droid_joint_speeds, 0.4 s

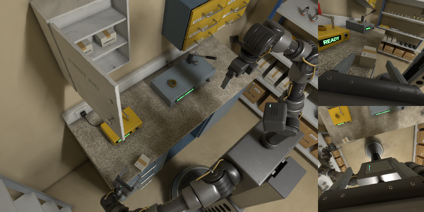R joints 164 -2 -121 62 35 111 -89, 316 21 767, 0 0 -100, 0 -100 0, 110. L joints 34 69 -90 63 26 78 -119, 402 467 87, 23 -95 -19, -97 -24 0, 88. Torso joints 885. Camera 144 634 1445, 33 -38 -87, -65 -76 9

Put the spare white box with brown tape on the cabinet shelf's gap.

[0.00, 0.00, 0.00, 0.00, 0.00, 0.00, 0.00, 0.00, 0.03, -0.05, -0.05, 0.00, -0.01, -0.06, -0.02, 0.20, 0.000]
